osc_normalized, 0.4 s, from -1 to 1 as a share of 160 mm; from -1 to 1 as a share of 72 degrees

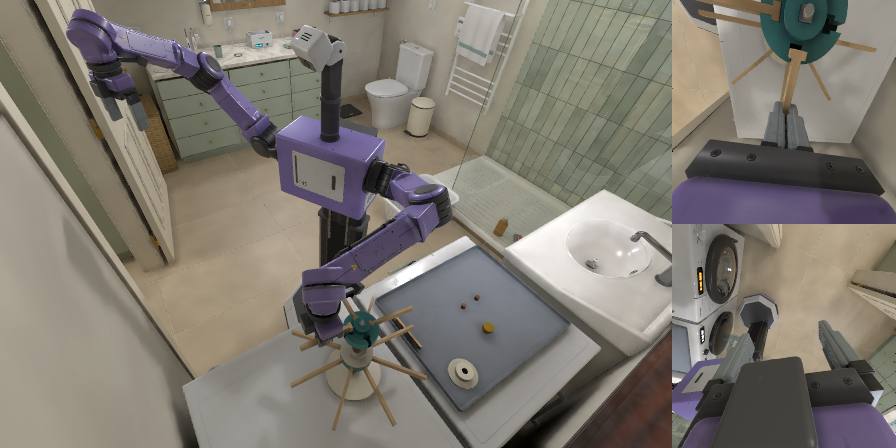R 431 -413 580, 0 0 -100, 0 -100 0, 94. L 602 284 307, 0 0 -100, 60 80 0, 7. Base. Camera 910 449 1022, -64 -31 -70, -46 88 4

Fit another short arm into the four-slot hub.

[0.000, 0.000, 0.000, 0.000, 0.000, 0.000, -1.00, -0.015, 0.008, -0.078, 0.000, 0.000, -0.008, 1.00, 0.000, 0.000, 0.000]
